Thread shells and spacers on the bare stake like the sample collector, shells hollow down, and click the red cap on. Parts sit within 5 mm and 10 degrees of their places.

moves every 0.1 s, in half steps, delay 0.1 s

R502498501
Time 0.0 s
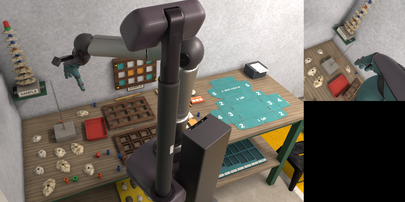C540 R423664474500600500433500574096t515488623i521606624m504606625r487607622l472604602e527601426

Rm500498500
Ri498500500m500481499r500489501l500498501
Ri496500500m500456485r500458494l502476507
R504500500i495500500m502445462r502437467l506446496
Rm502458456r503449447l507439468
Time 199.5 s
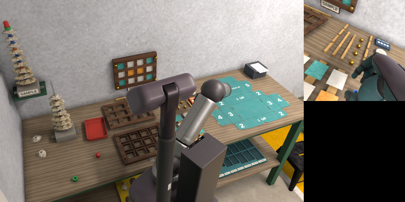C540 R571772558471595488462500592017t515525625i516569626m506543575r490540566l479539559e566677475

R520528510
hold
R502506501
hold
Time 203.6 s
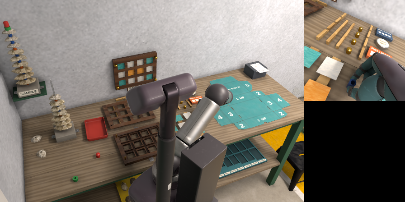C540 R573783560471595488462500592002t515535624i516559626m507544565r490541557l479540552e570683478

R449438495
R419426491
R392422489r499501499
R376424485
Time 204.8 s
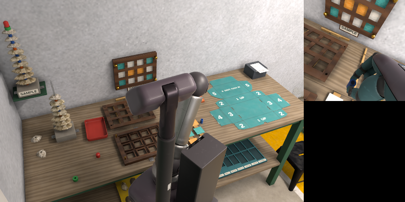C540 R521753554472595488462500592002t515535624i516559626m507545563r490543556l478541551e541657462

R360438475
R360438475
R361438473
R361436473
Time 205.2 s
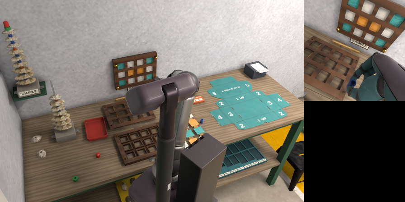C540 R500744551472595488462500592002t515535624i516559626m507545563r490543556l478541551e531653455

R362436472
R362436472
R362436472
R364434472
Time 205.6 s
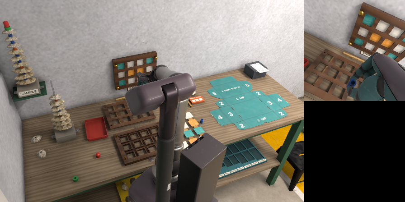C540 R479734547472595488462500592002t515535624i516559626m507545563r490543556l478541551e524651449

R365434471t503514496m500500499
R366434469
R367434467
R367432467
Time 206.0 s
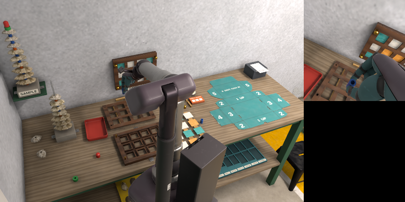C540 R458725542472595488462500592002t516535624i516559626m507545562r490543556l478541551e520650447

R367430467
R367430467
R368432465
R368432465
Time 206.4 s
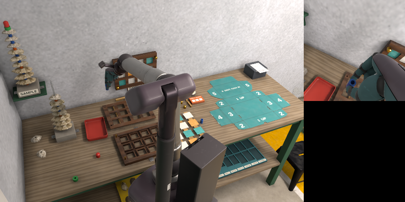C540 R437714537472595488462500592002t516535624i516559626m507545562r490543556l478541551e516650448

R368430464
R368430464
R369430462
R370428460t501514495
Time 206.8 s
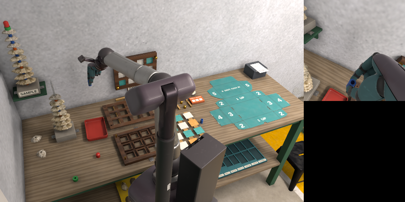C540 R417704532472595488462500592002t516535624i516559626m507545562r490543556l478541551e509652453

R370428460e432526542
R373428459
R376432458
R380436458
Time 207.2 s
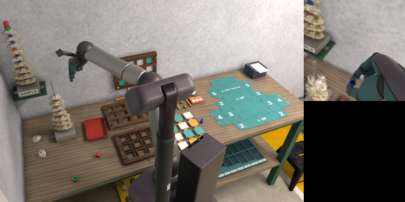C540 R397693526472595488462500592002t516535624i516559626m507545562r490543556l478541551e498656459

R396448462
R413462468
R438480476
R457492483
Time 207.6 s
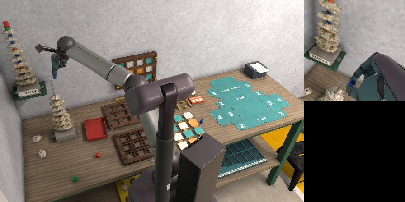C540 R381686521472595488462500592002t516535624i516559626m507545562r490543556l478541551e484663462

R476500490
hold
Rt500514496i503485495
hold
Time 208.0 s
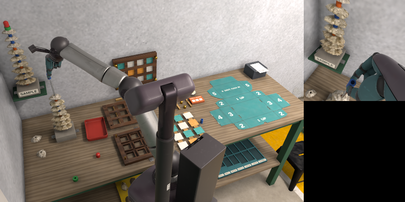C540 R378687520472595488462500592002t516535624i516559626m507545562r490543556l478541551e481664462

hold
hold
R504498500
R509498500
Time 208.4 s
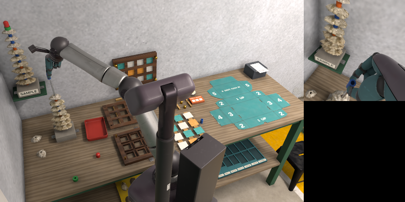C540 R378687520472595488462500592002t514535625i517559626m507545562r490543556l478541551e481664462

Rt503514495
hold
hold
hold
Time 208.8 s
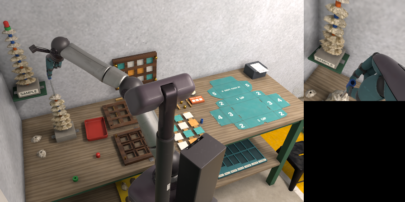C540 R378687520472595488462500592002t515535624i517559626m507545562r490543556l478541551e482664462

R504500500
R504504502
R505506503
R504510502
R504510500
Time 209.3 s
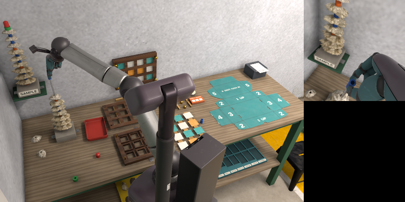C540 R379687520472595488462500592002t515535624i517559626m507545562r490543556l478541551e482664462

R504510500
R504508500
hold
R503502499t503514495
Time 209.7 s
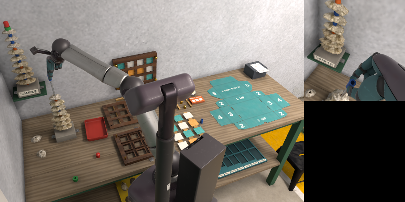C540 R379689520472595488462500592002t515535624i517559626m507545562r490543556l478541551e483663462

hold
hold
hold
R504530500
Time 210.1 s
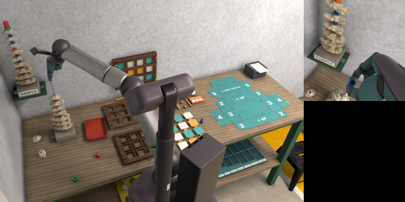C540 R379689520472595488462500592002t516535624i517559626m507545562r490543556l478541551e483663462

R504562500
R504590500
R504598500
R504592500
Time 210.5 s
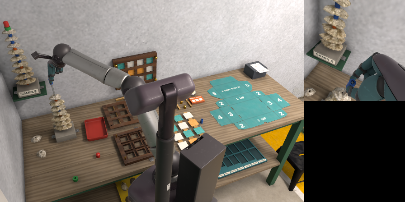C540 R379698520472595488462500592002t516535624i517559626m507545562r490543556l478541551e485662461

R504580500
R504560500
R503542499
Rt503514496
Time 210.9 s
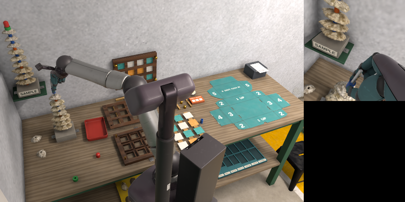C540 R379711520472595488462500592002t516535624i517559626m507545562r490543556l478541551e486662461

hold
hold
hold
hold
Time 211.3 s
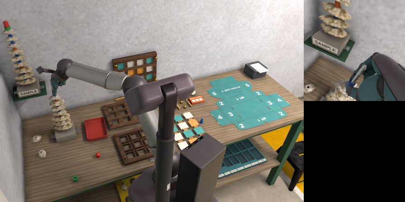C540 R379713520472595488462500592003t516535624i517559626m507545562r490543556l478541551e486662461

Rt502513496i501488496r500501500
Rt501501500i499503500m500500502
Rt500480503i498523503m500500504r500499502l500500501
Rt499464501i499541499m499499509r500498506
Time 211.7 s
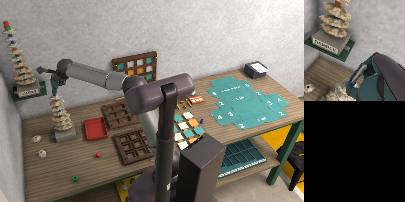C540 R379713520472595488462500592004t517534625i516561626m507545563r490543556l478541551e486662461

R504498500t498457498i499539497m499499506r500498508l500499504
Rt499470496m500500506l501498507
Ri500512497m500500504r500499505
Rr500500502
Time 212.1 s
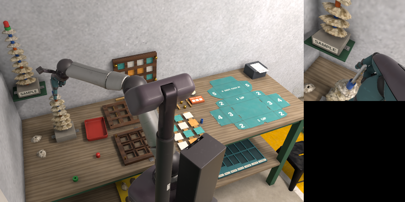C540 R379713520472595488462500592068t515491624i515603625m506544572r490541564l478540557e486662461

Rr500500502
R514494503l500500501
R533488505500498500500
R560482496501496498500
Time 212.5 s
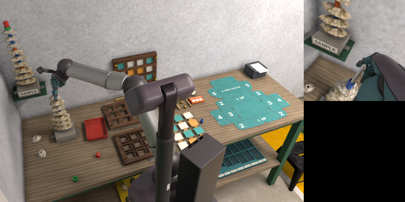C540 R380712521472595488462500592071t515488623i515604624m506544574r490540566l478539559e487661461

R585480473503490495500
R587490438504486493500t500511501i500488501
R571510402504482491500
R539534377504480491500t500513501i500488500
